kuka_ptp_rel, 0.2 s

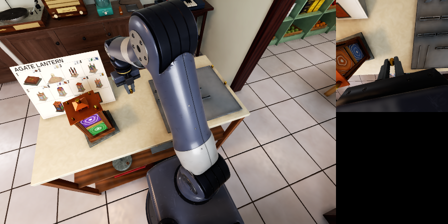R joints -17 36 80 0 64 4, 520 143 214, 0 0 -100, 24 -97 0, 15. Torso joints 535. Base. Camera 7 131 757, 52 -18 -84, -33 -94 0

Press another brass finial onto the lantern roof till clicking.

PTP_REL {A1 -4.59, A2 2.03, A3 -6.65, A4 -0.09, A5 4.31, A6 4.32}
GRIP(0.2)
